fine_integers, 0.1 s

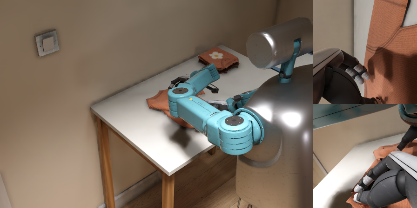R 430 49 48, 1 89 -45, 100 -1 0, 0, tips 15 38 125, 21 50 125, 5 49 126. L 638 -19 28, 27 58 -77, -91 41 0, 40, tips 15 -19 124, 21 -74 126, 4 -75 125. Base. Camera -419 1008 1097, 60 -52 -60, -66 -75 0
43035,4878,4792,-15503,-15433,-9576,0,1456,3785,12508,2132,4988,12525,488,4920,12615,63847,-1856,2768,-13637,21090,4907,4049,1508,-1879,12446,2128,-7393,12568,426,-7462,12522,0,0,0

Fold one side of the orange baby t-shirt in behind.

43031,4879,4792,-15500,-15431,-9575,0,2093,7977,10161,1811,2512,11083,501,3368,11657,63777,-2272,3248,-13729,21262,4834,4026,1538,-1810,12447,2112,-7434,12579,430,-7525,12522,-10,-14,0
